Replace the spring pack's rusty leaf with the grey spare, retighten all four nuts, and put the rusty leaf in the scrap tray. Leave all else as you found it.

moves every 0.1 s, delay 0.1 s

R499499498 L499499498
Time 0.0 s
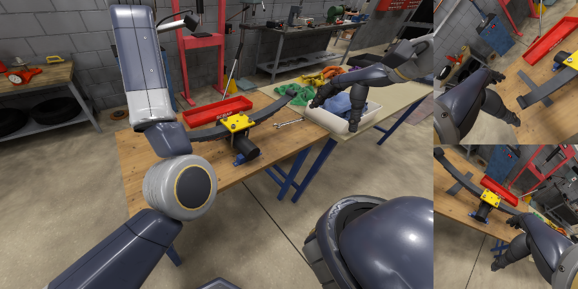C543 R576555344500600500463500593096t515488623i521606624m504606625r487607622l472604602e619561280 L461550366500600500537500407096t515512623i521394624m504394625r487393622l472396602e486553290 E479543

R499497498 L499497498
R499490499e500492501 L499491498e500491500
R499482499e500483500 L499482498e500483500
R500476498e500478500 L500476498e500476500
R500473498e500476502 L500473498e498475501
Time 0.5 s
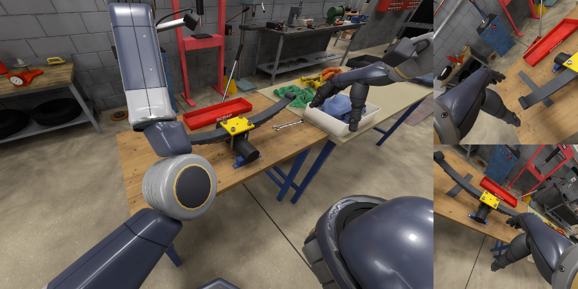C543 R576555344500600500463500593096t515488623i521606624m504606625r487607622l472604602e619560280 L461550366500600500537500407096t515512623i521394624m504394625r487393622l472396602e486552289 E479543

R499475498e500477502 L500475499e498476501
R499476499e500478501 L498477499e499477501
R500477499e500479500 L499478499e500478500
R499481498e500481499 L499481498e501481500
R499489498e500488498 L500489498e502488499
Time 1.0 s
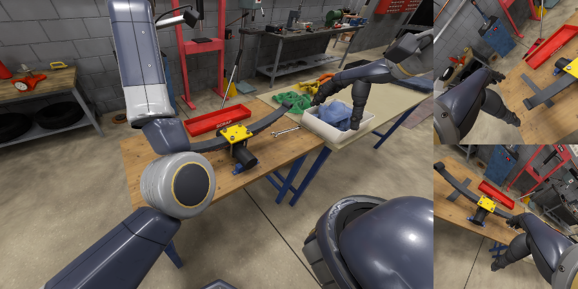C543 R576554344500600500463500593096t515488623i521606624m504606625r487607622l472604602e619560280 L461549366500600500537500407096t515512623i521394624m504394625r487393622l472396602e486552290 E479543

hold
hold
hold
hold
hold
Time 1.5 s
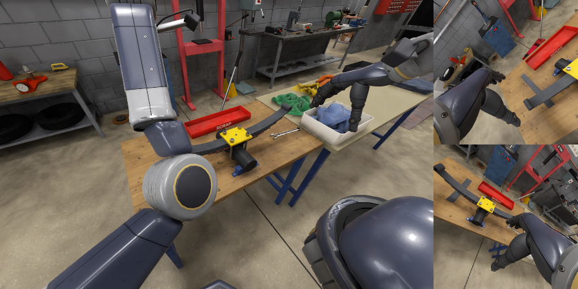C543 R576555344500600500463500593096t515488623i521606624m504606625r487607622l472604602e619560280 L461550366500600500537500407096t515512623i521394624m504394625r487393622l472396602e487552289 E479543

hold
L498497498501501500500
L496495500502501500500
L493492501503502501500e493500505
L491489502504504501500e488504507
L489487503506505501500e488503507
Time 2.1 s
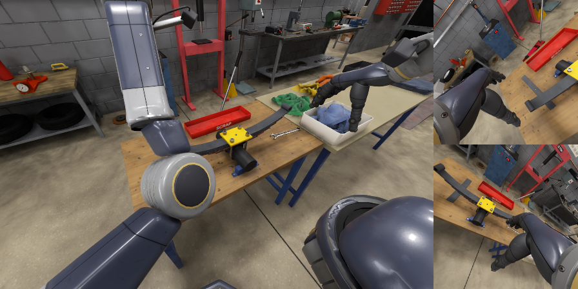C543 R576556344500600500463500593096t515488623i521606624m504606625r487607622l472604602e619561280 L460548367499600503534503406096t515512623i521394624m504394625r487393622l472396602e484553291 E479543

L487485503507506502500e486502508
L485481503508507504500e483502509
L484478503509508505500e479503510
L483476503510509505500e476504510
L481475502510509506500e475503509
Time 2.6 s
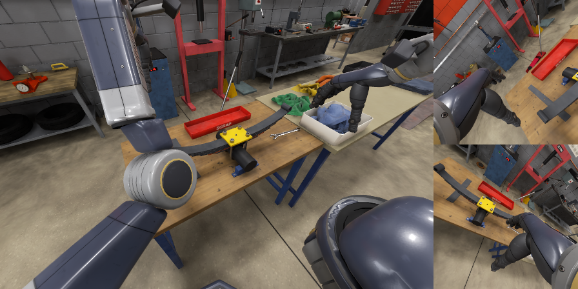C543 R576555344500600500463500593096t515488623i521606624m504606625r487607622l472604602e619561280 L452538371494598518520519404096t515512623i521394624m504394625r487393622l472396602e474555296 E479543

L480475501510510508500e470502510
L480475499510510509500e464504510
L479477497510510509500e463505508
L478480495509510509500e460505506
L477484494507510509500e453505504
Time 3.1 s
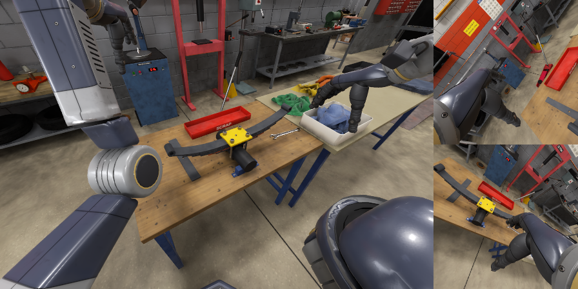C543 R576555344500600500463500593096t515488623i521606624m504606625r487607622l472604602e619560280 L441524372483591538497538408096t515512623i521394624m504394625r487393622l472396602e454557300 E479543

L475489492505510509500e448506500
L475496489503509509500e447506497
L475502487501509509500e448505492
L476507485498510508500e446504487
L477514482496510508500e446507482
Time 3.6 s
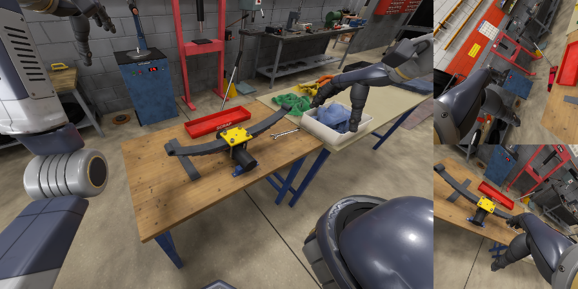C543 R576555344500600500463500593096t515488623i521606624m504606625r487607622l472604602e619561280 L427521367474584547474541413096t515512623i521394624m504394625r487393622l472396602e425560297 E479543

L478521480494510507500e448506478
L479526479492511506500e451506474
L480530476490511505500e452504469
L481534473488510504500e456505466
L482538470486510502500e461503465
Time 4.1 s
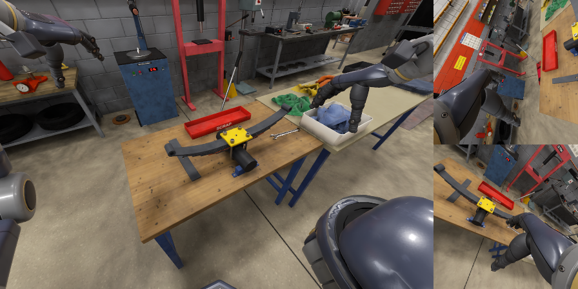C543 R576556344500600500463500593096t515488623i521606624m504606625r487607622l472604602e619561280 L416536356471587540452523415096t515512623i521394624m504394625r487393622l472396602e398564282 E479543

L484539467485510500500e465503463
L485538464486509498500e468504460
L486536463486509496500e473503461
L488535462485508494500e478503463
L491532461486507493500e482502465
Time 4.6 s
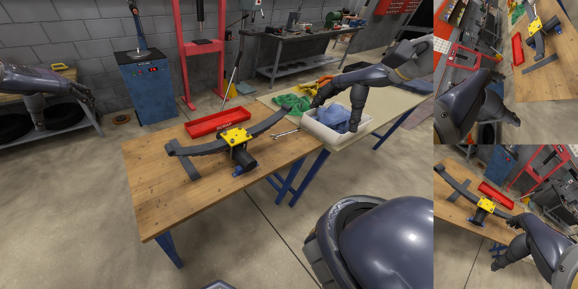C543 R576555344500600500463500593096t515488623i521606624m504606625r487607622l472604602e619561280 L408557337478596519438501422096t515512623i521394624m504394625r487393622l472396602e382566260 E479543

L494528462487507492500e485503465
L495525463488506492500e488502467
L497521465489505492500e490501468
L499517469491504491500e493502473
L499514473492503492500e495502476
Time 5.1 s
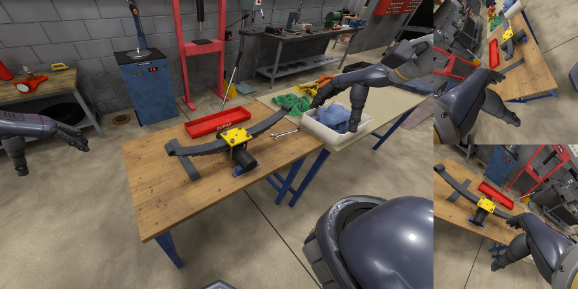C543 R576555345500600500463500593096t515488623i521606624m504606625r487607622l472604602e619561280 L405572316493600498429494430096t515512623i521394624m504394625r487393622l472396602e375567242 E479543

L500511476493502493500e496500479
L501508480495502494500e498502484
L501505484496502495500e499502489
L500504489497501496500e499500491
L500502493
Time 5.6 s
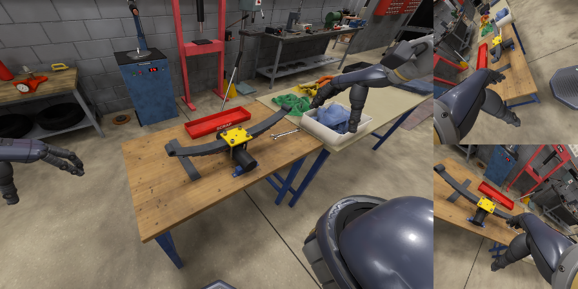C543 R576556345500600500463500593096t515488623i521606624m504606625r487607622l472604602e619561280 L406578305505599488425496434096t515512623i521394624m504394625r487393622l472396602e374568233 E479543

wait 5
L500499498
hold
hold
hold
B501498500
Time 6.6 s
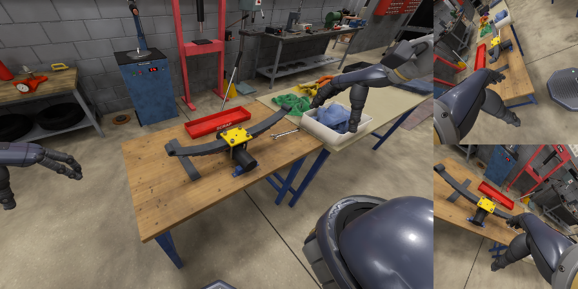C543 R576556345500600500463500593096t515488623i521606624m504606625r487607622l472604602e619561280 L406577304506599487425496434096t515512623i521394624m504394625r487393622l472396602e374568232 E479543

B504493502
B509485504
B514477505
B518470506
B522463508
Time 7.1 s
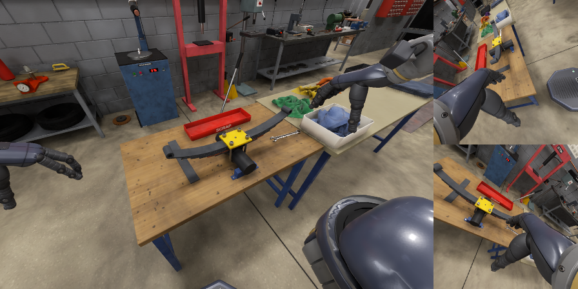C543 R576555345500600500463500593096t515488623i521606624m504606625r487607622l472604602e621561283 L406578305506599488425497434096t515512623i521394624m504394625r487393622l472396602e376568235 E479543

B526457510
B529453511
B531449512
B533446513
B534443513
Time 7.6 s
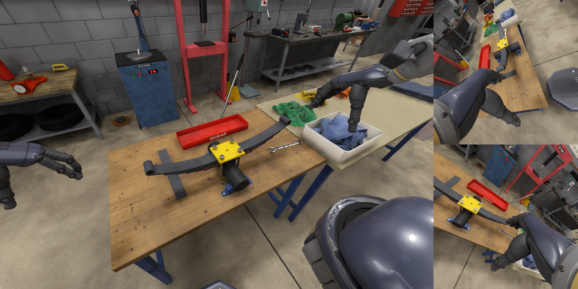C543 R576555345500600500463500593096t515488623i521606624m504606625r487607622l472604602e621561284 L406578304506599487425496434096t515512623i521394624m504394625r487393622l472396602e376568235 E479543

B535442513
B535442513
B534444513
B533446513
B531449512
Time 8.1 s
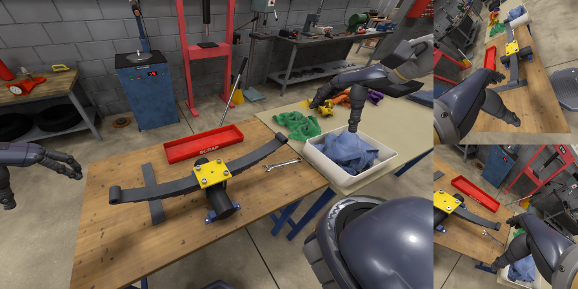C543 R576556345500600500463500593096t515488623i521606624m504606625r487607622l472604602e621561283 L406577304506599487425496434096t515512623i521394624m504394625r487393622l472396602e375568234 E479543

B528453511
B525458509
B522464508
B518471507
B513478505
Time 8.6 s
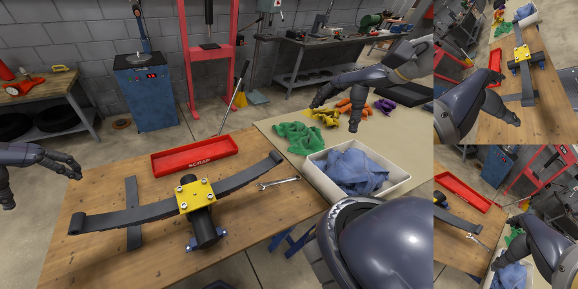C543 R576556344500600499463500593096t515488623i521606624m504606625r487607622l472604602e619561281 L406577304506599487425496434096t515512623i521394624m504394625r487393622l472396602e374568232 E479543

B509486503
B504493502
hold
hold
hold
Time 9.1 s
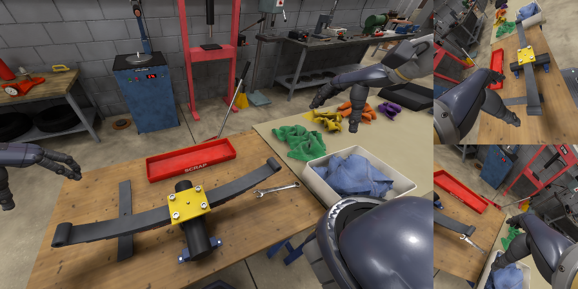C543 R576555344500600500463500593096t515488623i521606624m504606625r487607622l472604602e619561280 L406577304506599487425496434096t515512623i521394624m504394625r487393622l472396602e374568232 E479543

hold
hold
hold
hold
hold
